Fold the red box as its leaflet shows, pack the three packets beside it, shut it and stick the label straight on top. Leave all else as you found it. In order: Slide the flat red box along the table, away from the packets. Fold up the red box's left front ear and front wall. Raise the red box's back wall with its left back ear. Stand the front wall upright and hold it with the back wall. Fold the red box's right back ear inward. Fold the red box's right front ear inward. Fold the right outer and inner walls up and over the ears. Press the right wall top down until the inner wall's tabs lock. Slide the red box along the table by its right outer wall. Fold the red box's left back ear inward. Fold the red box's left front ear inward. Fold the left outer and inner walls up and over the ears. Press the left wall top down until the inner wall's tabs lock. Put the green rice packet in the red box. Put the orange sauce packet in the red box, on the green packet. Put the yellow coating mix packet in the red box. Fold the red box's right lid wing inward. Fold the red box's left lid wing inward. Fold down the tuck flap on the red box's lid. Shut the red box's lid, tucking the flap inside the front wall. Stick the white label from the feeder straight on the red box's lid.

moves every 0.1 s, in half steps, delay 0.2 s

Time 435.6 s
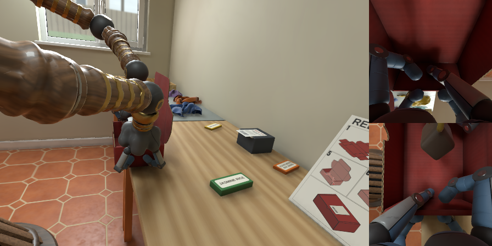C519 R468590412483587546588535467014t500500679i534500632m500534632r466500632e443501287 L451585462487593535456527414016t500500679i534500632m499465629r464500629e402481514

Lr504500506
Lr505500504
Lm502502505r505500505
Lt500499500m502503505r505501505
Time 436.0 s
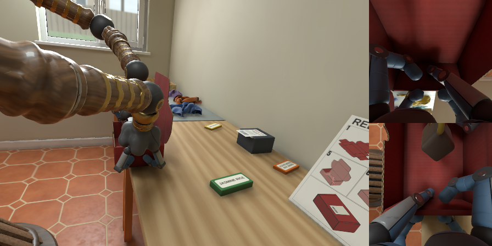C519 R468590412483587546588535467014t500500679i534500632m500534632r466500632e443501287 L451585462487593536456527414016t500500679i534500632m499465630r465500630e402481514

R498508499494500500500 L497520503
R500500500486500497500t500496501 L497508503m502502506r505501506
R500492500479498493500t500497501 L497498503487500495500t500501500m502502505
R501490498474498491500 L496488505475500491500t500498498e459496549
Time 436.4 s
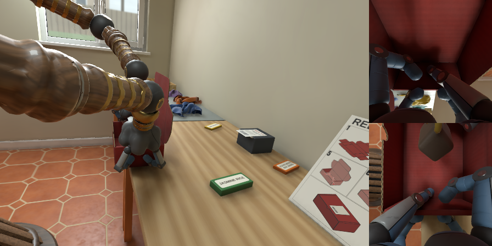C519 R469590412484589542588533465016t500498680i534500632m500534632r466500632e445500288 L451584462487593535456526414014t500500679i534500632m500466633r466500633e402481514

R499492497464500487500t500501500 L494476504462500487500t500499499r502500503e431496575
R497496497450500480500t500503499 L493460502449500482500m500499499r499500500e400506592
R497498497455500482500 L492444504442500479500t500501501m499499497r497499497e380514593
R494514498470500489500t500504498 L499414491438502476500m498498496
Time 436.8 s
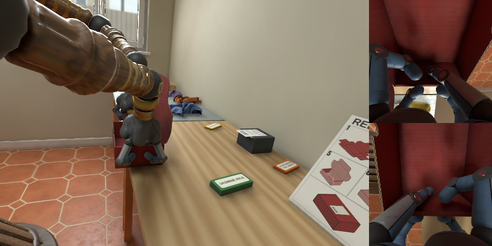C519 R470587410493598517591513460018t500496681i534500632m500534632r466500632e455489298 L451580463497600507458505409014t500501679i534500632m502467636r469501636e388481529

R508508507t500503498 L497430497455500482500r497500497
R532500511t500503498 L498470499477500492500
R548502515e516490544 L501494498r499500499
R552502516t500504498e515490541
